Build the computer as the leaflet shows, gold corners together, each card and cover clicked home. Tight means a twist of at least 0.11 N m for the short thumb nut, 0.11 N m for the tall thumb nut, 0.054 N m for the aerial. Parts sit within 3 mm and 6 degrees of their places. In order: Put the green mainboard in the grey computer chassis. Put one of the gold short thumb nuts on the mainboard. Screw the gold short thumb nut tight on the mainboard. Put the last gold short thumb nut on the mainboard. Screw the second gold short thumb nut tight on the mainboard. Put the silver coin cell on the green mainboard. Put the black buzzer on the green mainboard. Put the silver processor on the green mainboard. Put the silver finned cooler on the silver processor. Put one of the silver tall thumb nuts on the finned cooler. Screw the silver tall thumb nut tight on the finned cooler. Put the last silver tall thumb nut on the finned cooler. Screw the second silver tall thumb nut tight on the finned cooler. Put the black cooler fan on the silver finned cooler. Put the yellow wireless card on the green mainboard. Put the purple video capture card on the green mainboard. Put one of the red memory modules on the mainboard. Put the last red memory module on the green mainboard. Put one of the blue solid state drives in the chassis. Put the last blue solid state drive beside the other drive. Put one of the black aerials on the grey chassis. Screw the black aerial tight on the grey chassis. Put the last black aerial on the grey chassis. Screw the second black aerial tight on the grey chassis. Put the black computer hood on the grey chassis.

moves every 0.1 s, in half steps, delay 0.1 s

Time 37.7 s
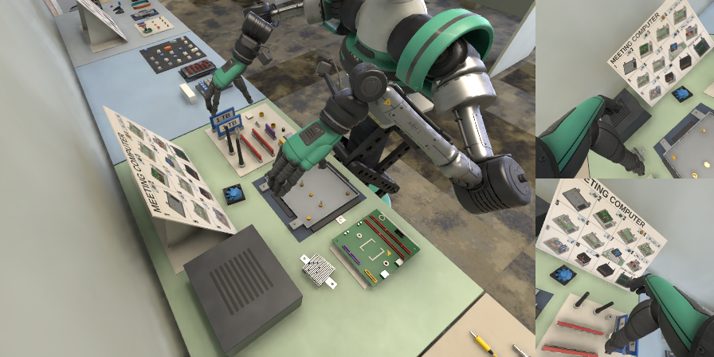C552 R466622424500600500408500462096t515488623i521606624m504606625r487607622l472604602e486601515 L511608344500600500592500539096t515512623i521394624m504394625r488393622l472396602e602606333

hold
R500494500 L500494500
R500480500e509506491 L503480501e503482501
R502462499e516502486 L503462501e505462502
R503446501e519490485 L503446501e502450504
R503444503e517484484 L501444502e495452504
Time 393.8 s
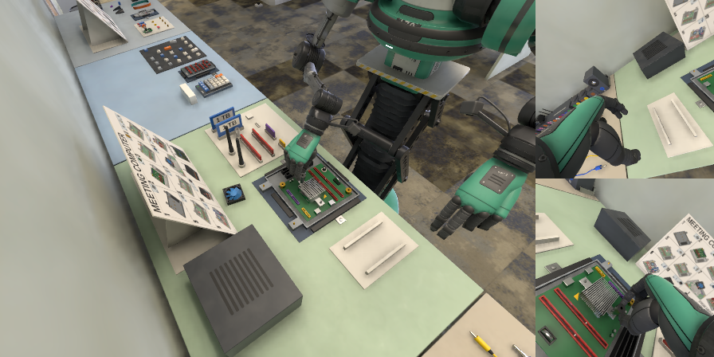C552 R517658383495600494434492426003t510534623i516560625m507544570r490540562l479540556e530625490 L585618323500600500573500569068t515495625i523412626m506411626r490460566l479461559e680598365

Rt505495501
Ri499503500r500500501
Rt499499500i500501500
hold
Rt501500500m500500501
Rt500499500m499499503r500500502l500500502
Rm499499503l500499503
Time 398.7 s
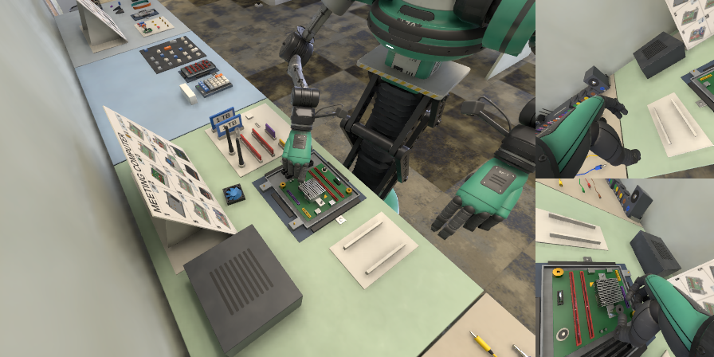C552 R517656383501600499479500402014t517526607i517568608m506543574r490540566l478539560e519618491 L586618323500600500573500569068t515495625i523412626m506411626r490460566l479461559e680598365

R501510502
hold
R500500500
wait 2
R502510499
R504518498
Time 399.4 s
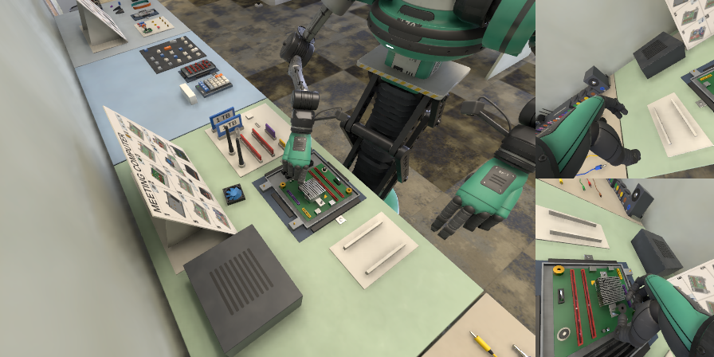C552 R517658383501600499479500402014t517526607i517568608m506543574r490540566l478539560e519619491 L586618323500600500573500569068t515495625i523412626m506411626r490460566l479461559e680598365

R504516498
hold
hold
Rt501503500i501497500
Rt501505500i501494500
hold
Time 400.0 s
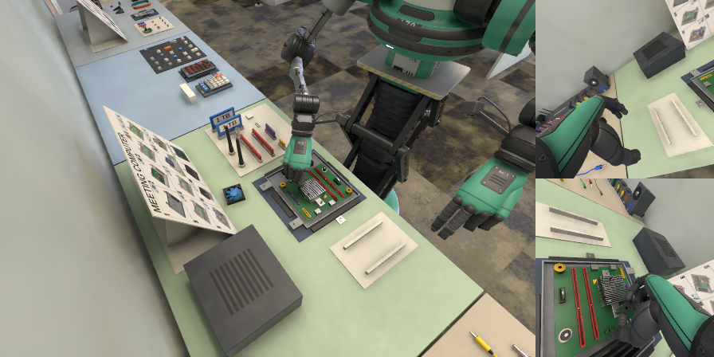C552 R518661382501600499479500402014t517526607i517567608m506543574r490540566l478539560e520619491 L586618323500600500573500569068t515495625i523412626m506411626r490460566l479461559e680598365

Ri500494500
Rt500497499i501494499
Ri501494499
Rt500502498i500497498
Rt500509498i501493496m500500497r500500497l501500498
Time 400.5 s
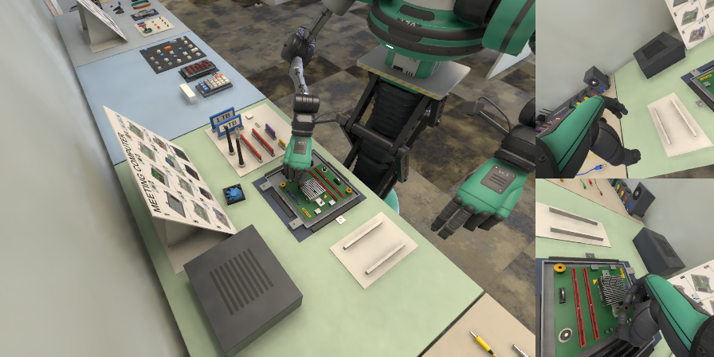C552 R518661382501600499479499402009t517527606i518559608m506543574r490540566l478539560e520619491 L586618323500600500573500569068t515495625i523412626m506411626r490460566l479461559e680598365

Rt501510497i502492495
Ri502491495m500500497r500500497l501500497
Rt501509496i502489494m500500497r500500497l501500497
Rm500500497r500500497
Rm500500497r500500497l500500498
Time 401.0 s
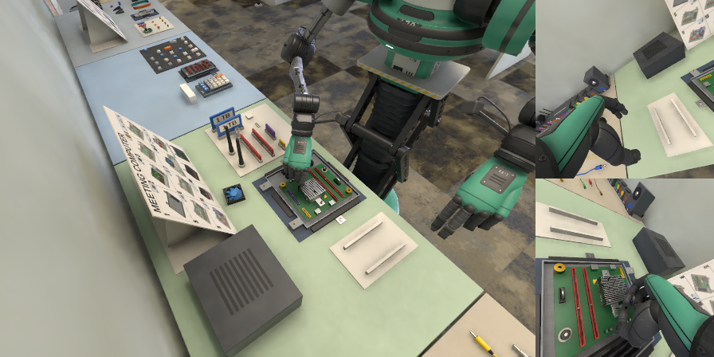C552 R518661383501600499479499402006t518531606i519560609m506543570r490540562l479539557e520619491 L585618323500600500573500569068t515495625i523412626m506411626r490460566l479461559e680598365

Rt500511495i502486492m500500497r500500497l500500498
Rt501513493i503484490m500500497l500500498
Rt501515492i503483489m500500497r500501497l500501498
Rt502517490i504481487m500500497l500501498
R500502500500504500500t502519489i505479485m500501498
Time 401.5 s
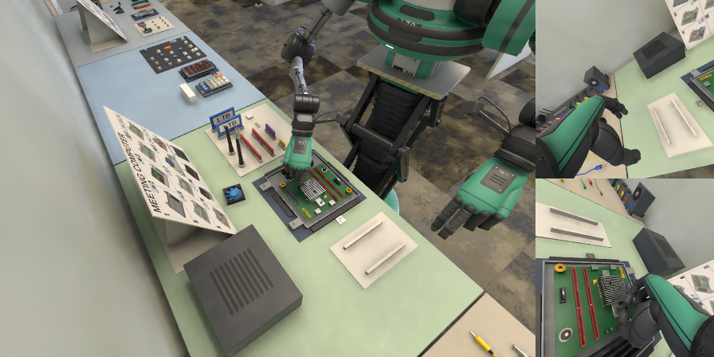C552 R518661383501600499479499402005t517531607i518560609m506543566r491540558l479540553e520619491 L586618323500600500573500569068t515495625i523412626m506411626r490460566l479461559e680598365

R500500500500514500500r499501499l500501499
R499500498500526500500m500501499l500501499
R499500498500532500500r499501499
R499500498500534500500
R497500499500534500500
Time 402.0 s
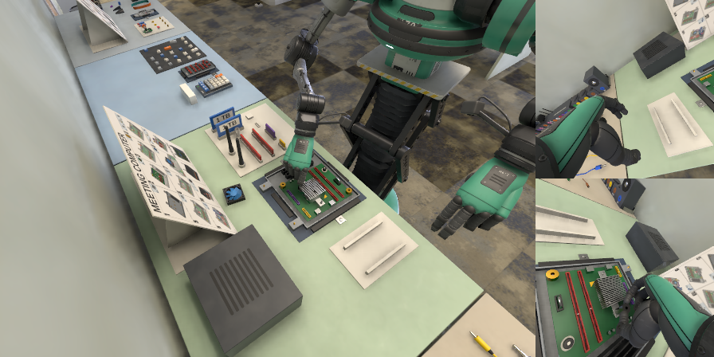C552 R518661383501600499465499407006t515531607i518560609m506545563r490542556l478541551e523621491 L586618323500600500573500569068t515495625i523412626m506411626r490460566l479461559e680598365

R497500499500534500500
R497500499501534502500e519510485
R497500499501534502500t507519488r500501500
R497500499502534499500
R497500499502534499500
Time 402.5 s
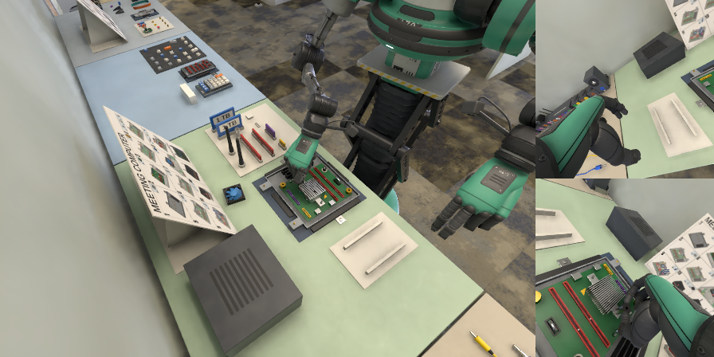C552 R518661383500600499439499421005t513532607i518560609m506545563r490542556l478542551e529625487 L586618323500600500573500569068t515495625i523412626m506411626r490460566l479461559e680598365

R497500499500534500500
R497500499500532500500
R499500498500520500500
R499500498500508500500
hold
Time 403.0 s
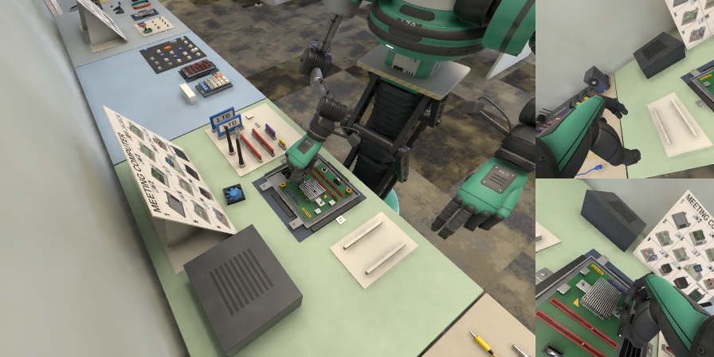C552 R518661383500600499420500440005t513532607i518559609m506545563r490542556l478542551e535627483 L586618323500600500573500569068t515495625i523412626m506411626r490460566l479461559e680598365

Rt509519487i504480486
hold
hold
R499500498500514500500
R499500498502526499500e502498479
R499500498502532499500e495494474
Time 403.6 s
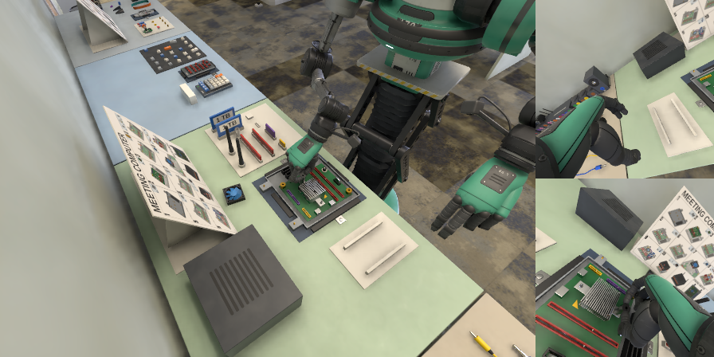C552 R518661383500600499416499445005t513532607i519560609m506545563r490542556l478542551e536627482 L586618323500600500573500569068t515495625i523412626m506411626r490460566l479461559e680598365

R499500498500532500500
R499500498500534500500
R499500498502532499500t510519487
R499500498502520499500
hold
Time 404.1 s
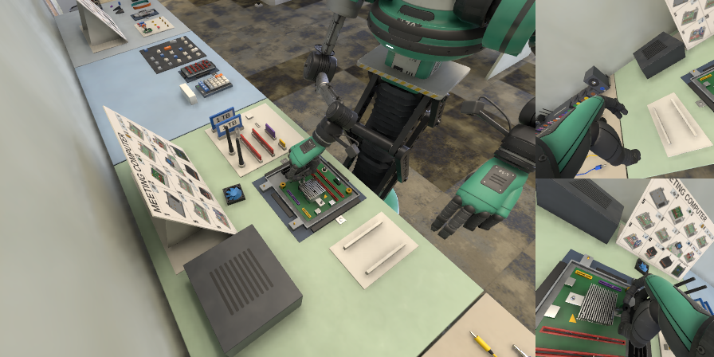C552 R518661383500600499405500470004t513532607i519560609m506545563r490542556l478542551e538627476 L586618323500600500573500569068t515495625i523412626m506411626r490460566l479461559e680598365

hold
Rt508515491i502484491
Rt503505497i501494497
Rt500499500i500501500
Rt499498500
Rt500498500i499502500
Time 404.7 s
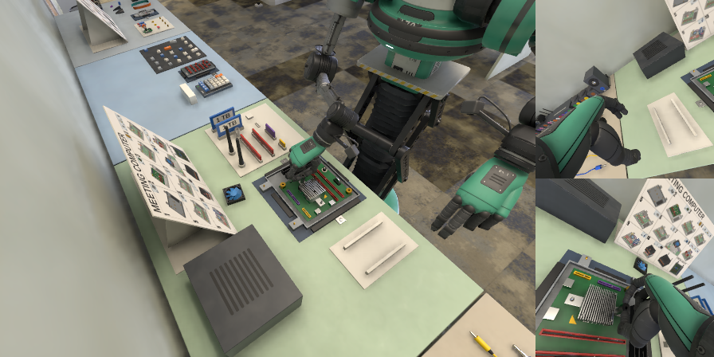C552 R518661383500600499404500471005t514532607i520560609m506545563r490542556l478542551e539627475 L586618323500600500573500569068t515495625i523412626m506411626r490460566l479461559e680598365

Rt500497500i499503500
Rt501494500i499507500m500500502r500499501l500499501
Rt503492500i499507499m500499506r500497503l500499504
Rt503496499m500500506r500498506l500499503
Rt503501499i499501499m500500506l501499506
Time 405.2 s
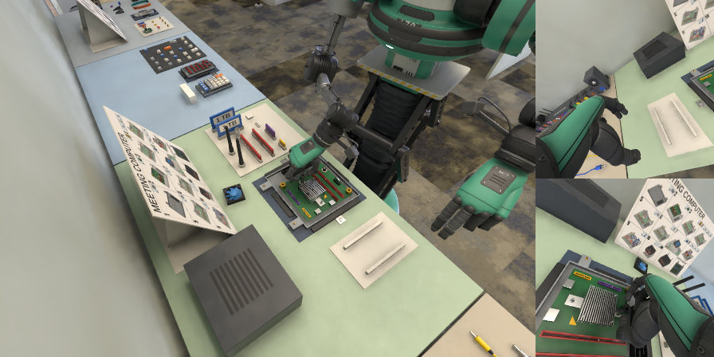C552 R518661382500600500404500471015t514525607i518567609m506544565r490541557l478541553e539627475 L586618323500600500573500569068t516495625i523412626m506411626r490460566l479461559e680598365

Rm500500505r500500503l501499504
Rm500499504r500500502l501499504
Rm500500503r500500502
Rr500500502
Rm500500501r500500502
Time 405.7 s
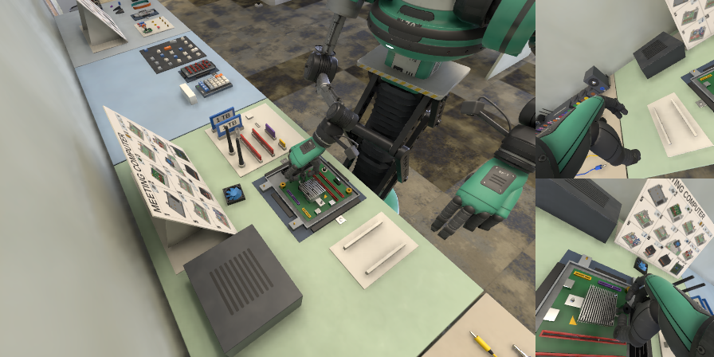C552 R518661382500600500404500471015t517526606i517568608m506544574r490540564l479539559e539627475 L586618323500600500573500569068t516495625i523412626m506411626r490460566l479461559e680598365

R500498500r500500502
R500482500
R500466500e490494493
R500458500
R500462500
R500476500
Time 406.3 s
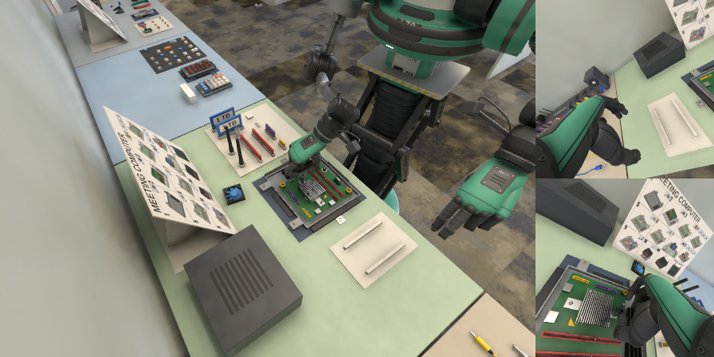C552 R518655382500600500404500471015t517526606i517568608m506544574r490540566l479539559e538626474 L586618323500600500573500569068t515495625i523412626m506411626r490460566l479461559e680597365

R500490500
hold
hold
hold
Rt501498505i499504506
Rt501488514i498515515
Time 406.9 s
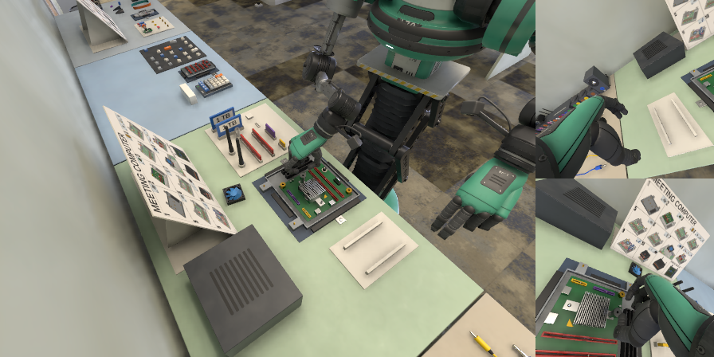C552 R518652382500600500404500471015t517526606i517568608m506544574r490540566l479539559e537625473 L586618323500600500573500569068t515495625i523412626m506411626r490460566l479461559e680597365

Rt500474517i498529516
Rt500468511i499531508
Rt498474503
Rt498487499i501508498
Rt498495499
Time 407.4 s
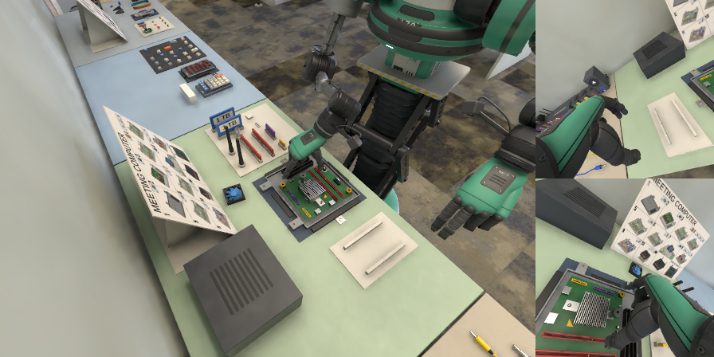C552 R518652382500600500404500471068t517490624i515605624m506544574r490540566l479539559e537626473 L586618323500600500573500569068t516495625i523412626m506411626r490460566l479461559e680597365

hold
Ri500501500
hold
hold
hold
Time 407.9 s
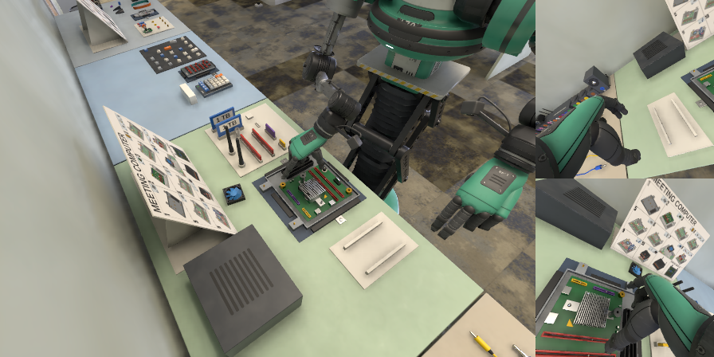C552 R518652382500600500404500471072t515488623i515606624m506544574r490540566l479539559e537626473 L586618323500600500573500569068t516495625i523412626m506411626r490460566l479461559e680597365

R498476501t500509501i500496501
R498452501t500514502i500491502
R500428500t500515501i500489501
R499416503t500512500i500487500
R494408505500502500500t500510500i500488500e480482470
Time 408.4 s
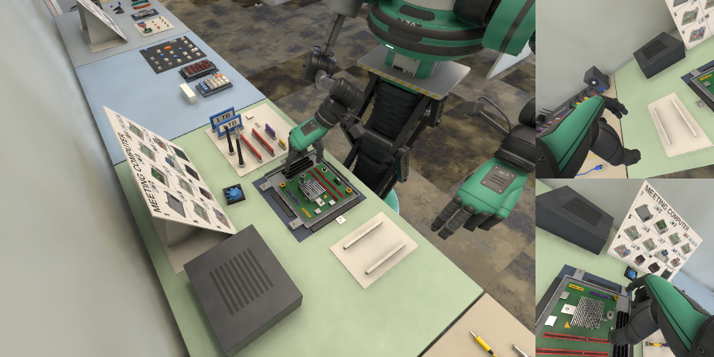C552 R518641382500600499404500471051t515503625i516595625m506544574r490540566l479539559e536624471 L586618323500600500573500569068t515495625i523412626m506411626r490460566l479461559e680597365

R490412511500500500500t500512500i500487500
R478418523501496502500t500513500i500487500
R463428539503490503500t500511500i500488500e513504494
R447446557506484504500t500509500i500488500e514514520
R437468573507478506500t500501500i500496500
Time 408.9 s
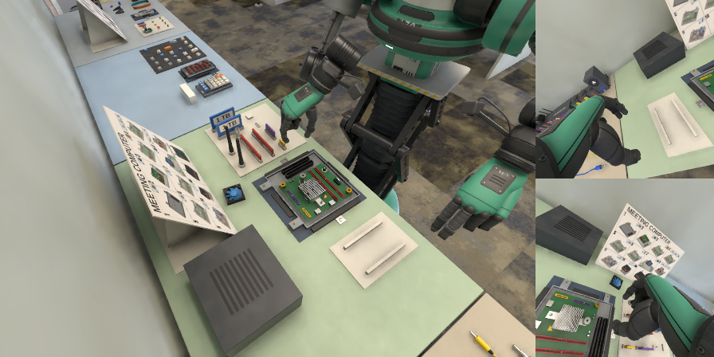C552 R512620389499600500406499467024t515520625i516575625m506544574r490540566l479539559e533621466 L585618323500600500573500569068t516495625i523412626m506411626r490460566l479461559e680598365

R428484579506476508500t501514497i501485497m500500498r500501498l500500499
R425498581506478508500t500502500i500498500m500500501r500501500l500500501
R425502581506480508500t500508498i500492498m500500499l501500500
R427500580506478508500t501517495i502483495m500500498r500500498l500501498
R428500579506478508500t499497501i499503501m500500501r500499500l501500500
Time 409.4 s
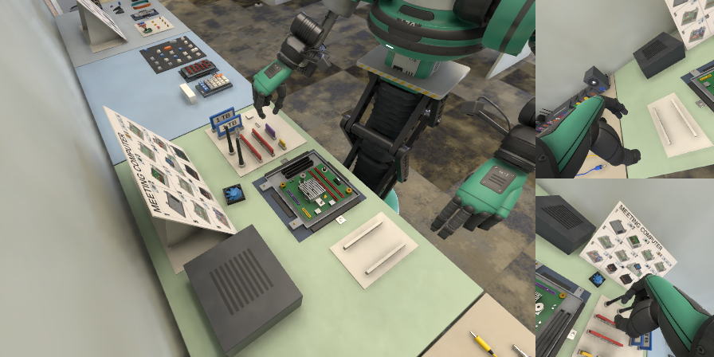C552 R493617410492600505414495449009t516529623i516563624m506543573r490541566l479539559e528623484 L585618323500600500573500569068t515495625i523412626m506411626r490460566l479461559e680598365

R429500581506478508500t499492502m500500502l500500501
R427502582507478506500m500500502r500500502
R427506580507478506500
R429518576506478508500
R436534571506476508500i500501500
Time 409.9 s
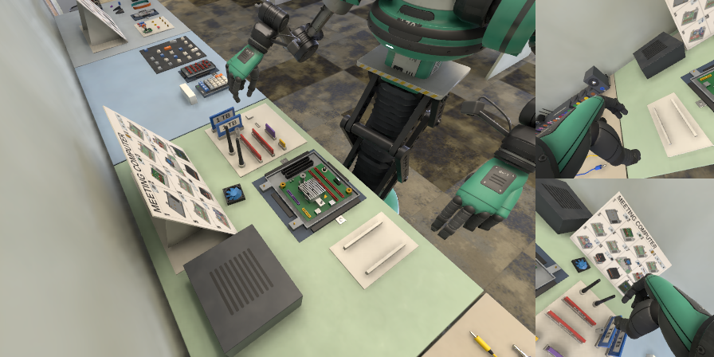C552 R474618431484598508427494432015t515525624i515568625m506543575r490540566l479539560e525620506 L586618323500600500573500569068t515495625i523412626m506411626r490460566l479461559e680598365

R451556556505484506500
R466572540502492504500
R481584522
R492588510
R497590503
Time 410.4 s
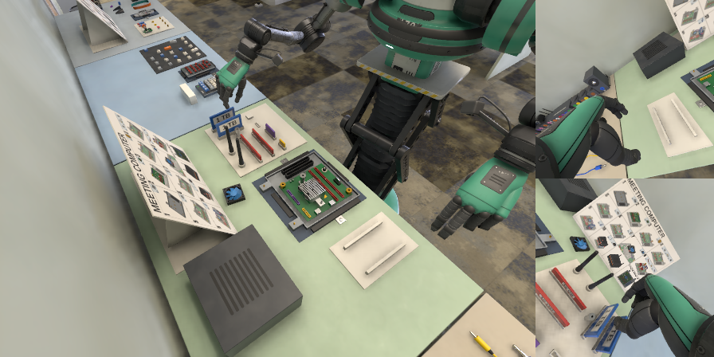C552 R463635442480598508435493424016t515525624i515569625m506543575r490540566l479539560e532619521 L586618323500600500573500569068t515495625i523412626m506411626r490460566l479461559e680598365

R500588500
R502574499
R502556499
R502530499
R500510500
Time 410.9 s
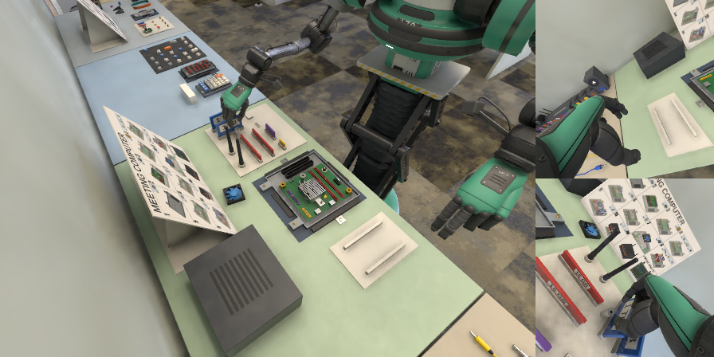C552 R463654442480598508435493425016t515525624i515569625m506543575r490540566l479539560e540622522 L586618323500600500573500569068t516495625i523412626m506411626r490460566l479461559e680597365

R500500500
hold
hold
R500514500
R502530499
R502538499
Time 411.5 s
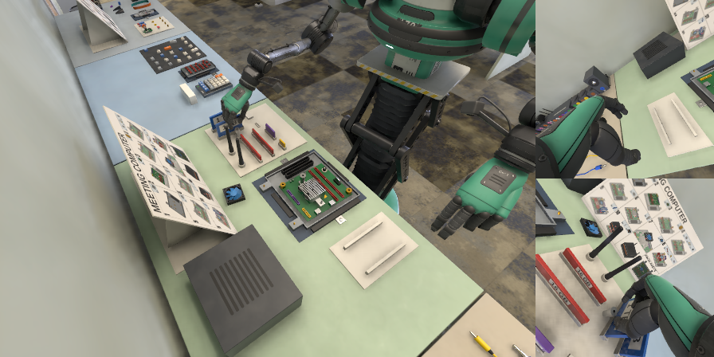C552 R463657442480598508435493425016t515525624i515569625m506543575r490540566l479539560e541622522 L586618323500600500573500569068t515495625i523412626m506411626r490460566l479461559e680597365

R502530499
R500518500
R500506500
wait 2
Rt500505500i500495500
hold
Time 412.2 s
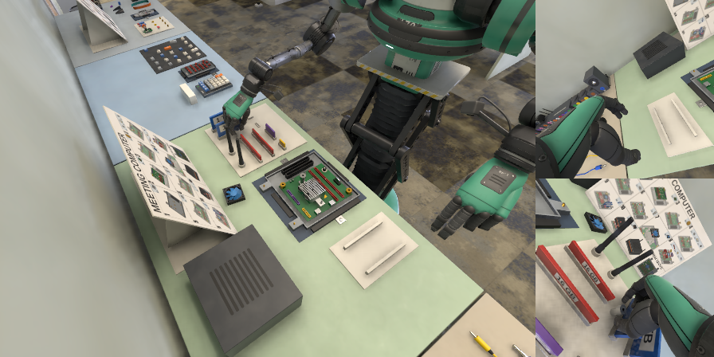C552 R463662442480598508435493425016t515525624i515569625m506543575r490540566l479539560e542623522 L586618323500600500573500569068t515495625i523412626m506411626r490460566l479461559e680597365

Rt500505500i500495500
Rt500504500i500495500
Rt500504500i500495500
Rt500504500i500494500
Rt500502499i500497499
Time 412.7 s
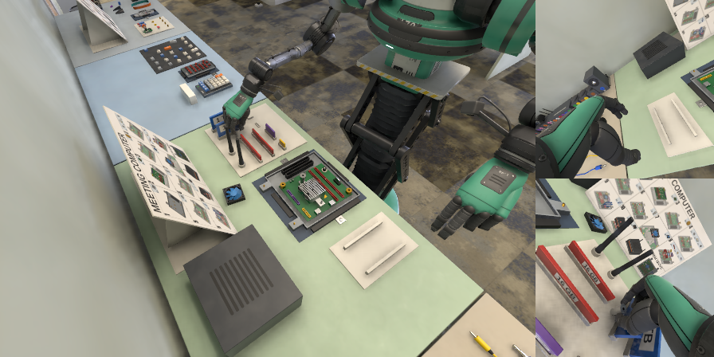C552 R463662442480598508435493425006t515531625i515562626m506543574r490540566l479539560e542623522 L586618323500600500573500569068t515495625i523412626m506411626r490460566l479461559e680597365

Rt501506498i501493498m500500498r500500498l500500498
Rt501510497i502490496m500500497r500500497
Rm500500497r500500497l501500497
Rt501511497m500500497r500500497
Rm500500497r500500497l501501497
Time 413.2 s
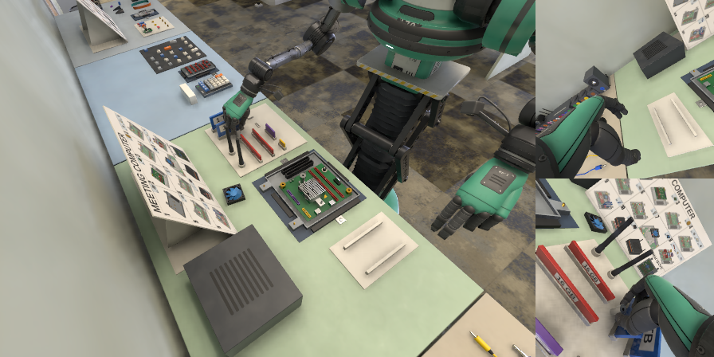C552 R463662442480598508435493425005t515531624i516559625m506544572r490540564l479539558e542623522 L586618323500600500573500569068t515495625i523412626m506411626r490460566l479461559e680597365

Rm500500497r500500497
hold
Rm500500497r500500497l500500498
R500486500
R500466500
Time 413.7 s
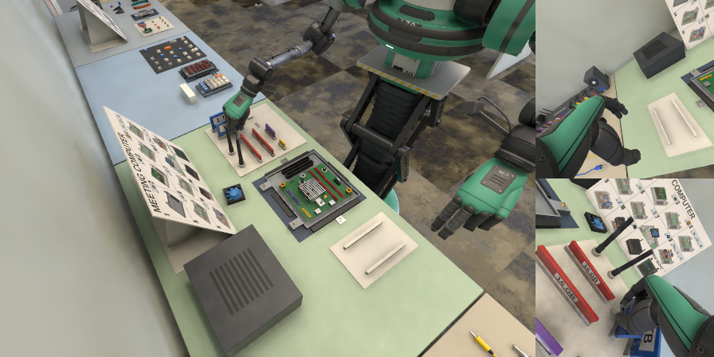C552 R463662442480598508435493425005t515532624i516560625m507544567r490540559l479540554e542623522 L586618323500600500573500569068t515495625i523412626m506411626r490460566l479461559e680597365

R511450486500498500500m500500497r500501498l500501498
R532448463502496499500
R550460442502494499500
R563476427500494500500m500501498r499501499l500501499
R568488418500494500500
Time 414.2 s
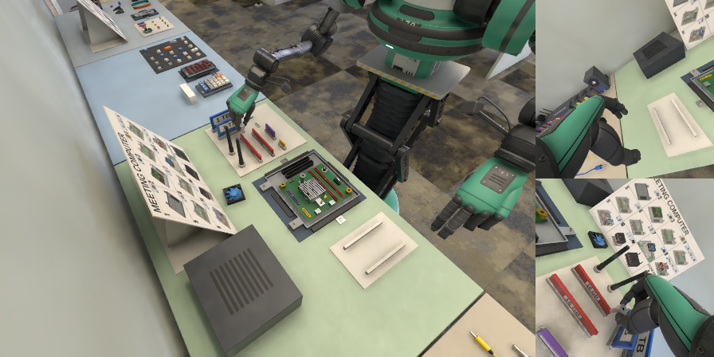C552 R471651433480598508437493423005t515532624i516560625m507544564r490541557l478541552e540623519 L586618323500600500573500569068t515495625i523412626m506411626r490460566l479461559e680597365

R572490417500494500500
R571490419500492500500r500502499
R571492419499492498500
R571492419499492498500
R570492417499492498500
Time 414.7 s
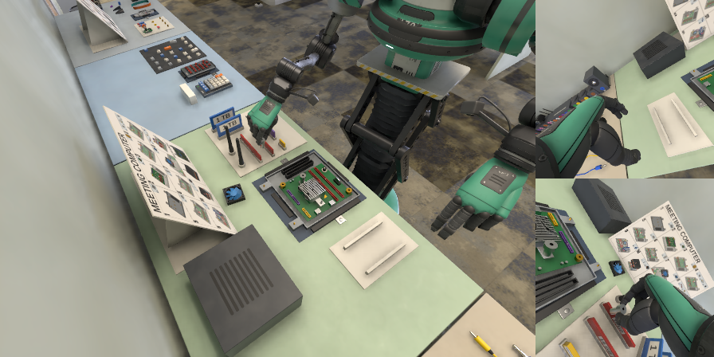C552 R489649412480598507442494419005t515532624i516560625m507545563r490543556l478542551e542628505 L586618323500600500573500569068t516495625i523412626m506411626r490460566l479461559e680597365

R570490417498492501500
R570490417498492501500e501504440
R573490418500492500500e472494444
R571492419499494498500e461488443
R569492420499494498500e459482440
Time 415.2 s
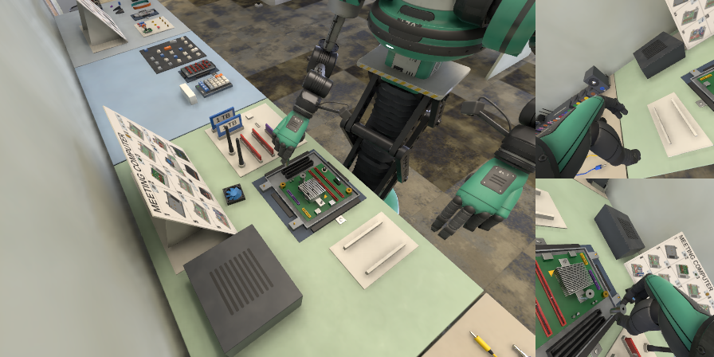C552 R508647390479598506448494415005t515532624i516560625m507545563r490543556l478542551e542630489 L586618323500600500573500569068t515495625i523412626m506411626r490460566l479461559e680598365

R571492419499492498500e458476433
R569490420499492498500e457468430
R568492423499492498500e464464426
R560500433499494498500e487474438
R544514451500494500500
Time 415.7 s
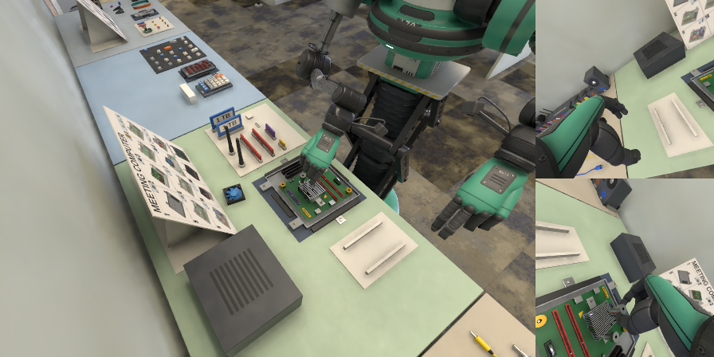C552 R526645369479598504453494412005t515532624i516560625m507545563r490543556l478542551e532623471 L586618323500600500573500569068t515495625i523412626m506411626r490460566l479461559e680597365

R526526470
R512532488
R505528498497500499500
R501516502
R500504500
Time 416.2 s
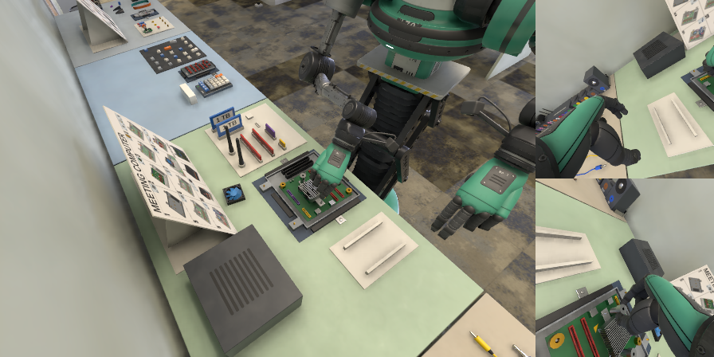C552 R531652363479598504455494411005t515532624i516560625m507545563r490543556l478542551e534622466 L586618323500600500573500569068t515495625i523412626m506411626r490460566l479461559e680598365

hold
hold
hold
R501502502
R501506502501500497500
R500510500
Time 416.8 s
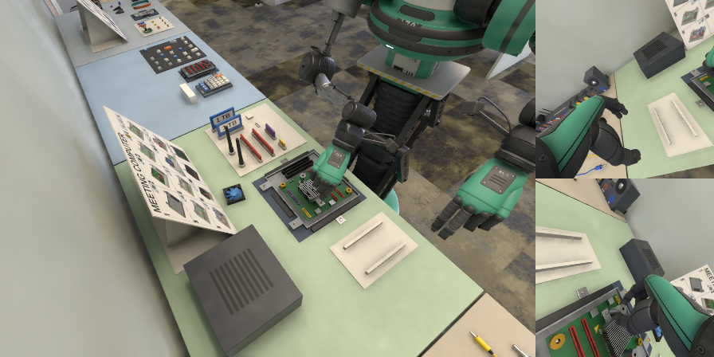C552 R531652363479598503455493411005t515532624i516560625m507545563r490543556l478542551e534622466 L586618323500600500573500569068t515495625i523412626m506411626r490460566l479461559e680598365

R501510497
R502510499
R500510500
R498510501
R501510502
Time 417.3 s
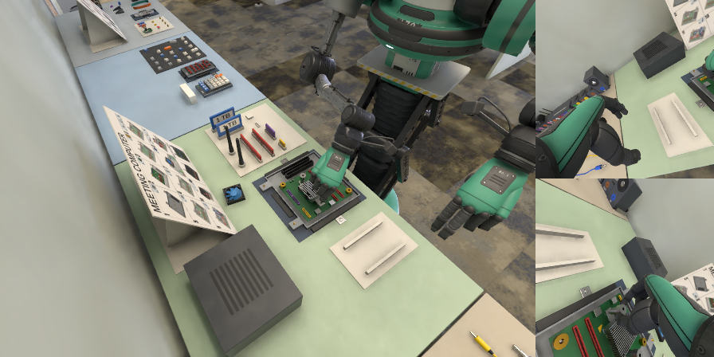C552 R531655363480598504455494411005t515532624i516560625m507545563r490543556l478542551e535622466 L586618323500600500573500569068t515495625i523412626m506411626r490460566l479461559e680598365

R500500500
R500498500
hold
hold
hold
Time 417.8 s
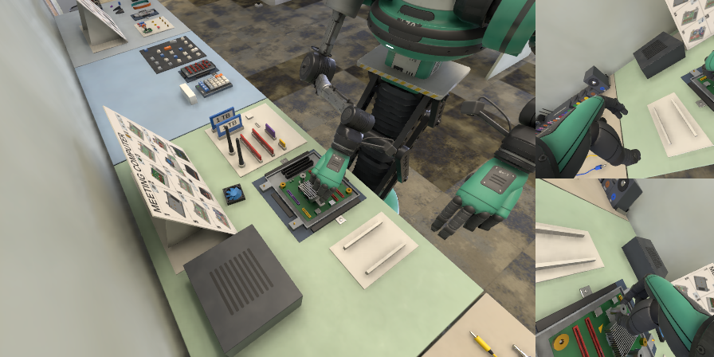C552 R531655363480598504455494411005t515532624i516560625m507545563r490543556l478542551e535622466 L586618323500600500573500569068t516495625i523412626m506411626r490460566l479461559e680598365

hold
hold
hold
hold
R499502503t502511497
R498502501
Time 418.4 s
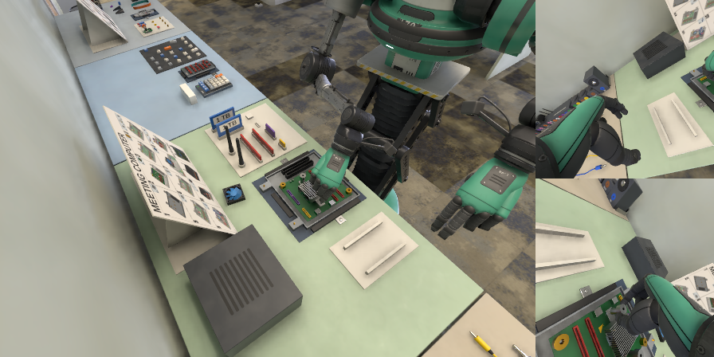C552 R531655363480598504455494411005t515532624i516560625m507545563r490543556l478542551e535622466 L586618323500600500573500569068t516495625i523412626m506411626r490460566l479461559e680598365

hold
R499500498
hold
R501502497
R502502499
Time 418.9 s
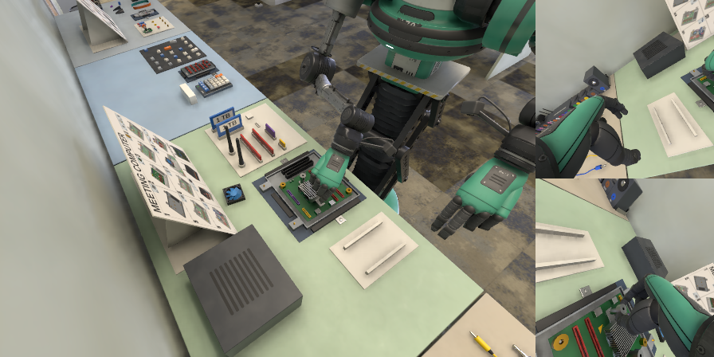C552 R531655363480598504455494411005t516532624i516560625m507545563r490543556l478542551e535622466 L586618323500600500573500569068t516495625i523412626m506411626r490460566l479461559e680598365

R503500501
R503500503
R502500504
R500502504
R497502503
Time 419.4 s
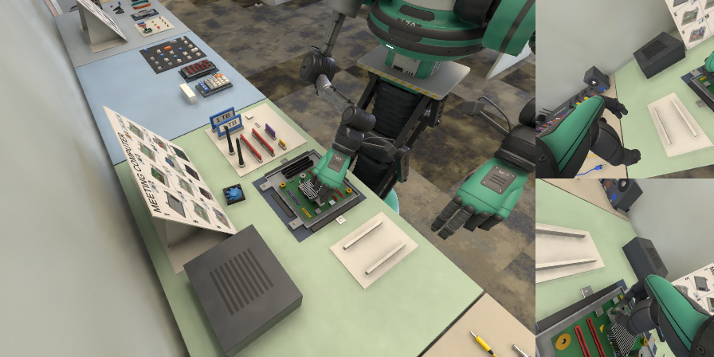C552 R531655363480598504455494411005t516532624i516560625m507545563r490543556l478542551e535622466 L586618323500600500573500569068t515495625i523412626m506411626r490460566l479461559e680598365

R497502503
R496502502
R496502500
R497502497
hold
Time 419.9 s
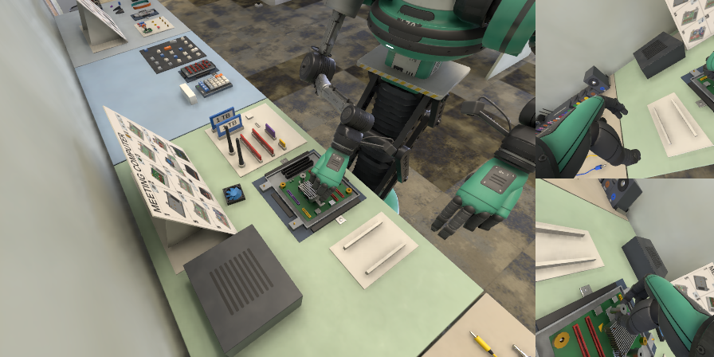C552 R531655364480598504455494411005t516533624i516560625m507545563r490543556l478542551e535622467 L586618323500600500573500569068t516495625i523412626m506411626r490460566l479461559e680598365

R502500499
hold
R502502499
hold
hold
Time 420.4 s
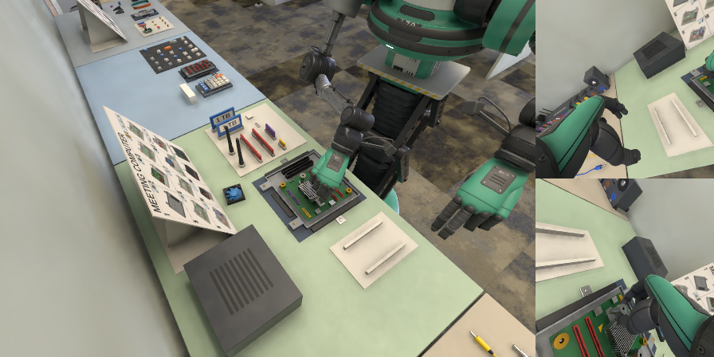C552 R531655363480598504455494411005t516532624i516560625m507545563r490543556l478542551e535622466 L586618323500600500573500569068t516495625i523412626m506411626r490460566l479461559e680598365

hold
R500504500
R500506500
R500510500
R500500500
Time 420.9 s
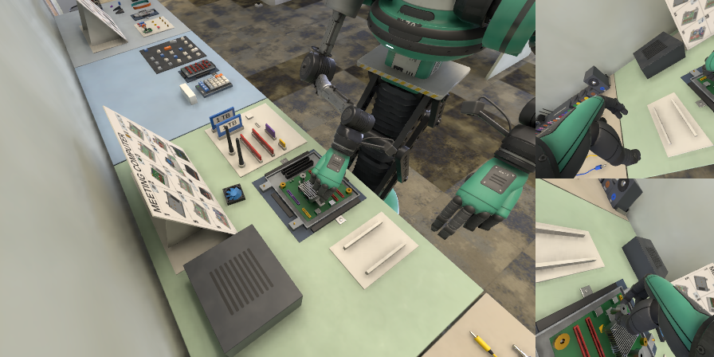C552 R531656363480598504455494411005t516533624i516560625m507545563r490543556l478542551e535622466 L586618323500600500573500569068t516495625i523412626m506411626r490460566l479461559e680598365

R498498501
hold
hold
hold
hold
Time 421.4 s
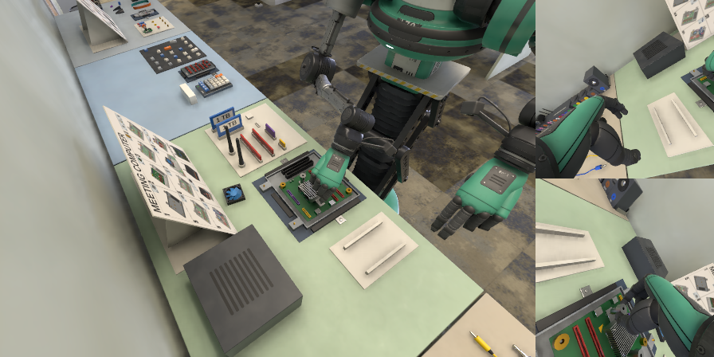C552 R531655363480598504455494411005t516533624i516560625m507545563r490543556l478542551e535622466 L586618323500600500573500569068t516495625i523412626m506411626r490460566l479461559e680598365

hold
R500504500
R500506500
R498510501
R498498501
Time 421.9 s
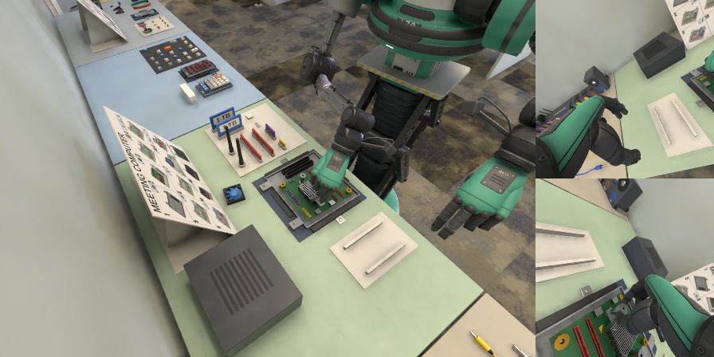C552 R531656363480598504455494411005t516533624i516560625m507545563r490543556l478542551e535622466 L586618323500600500573500569068t516495625i523412626m506411626r490460566l479461559e680597365

R498498501
hold
hold
hold
hold
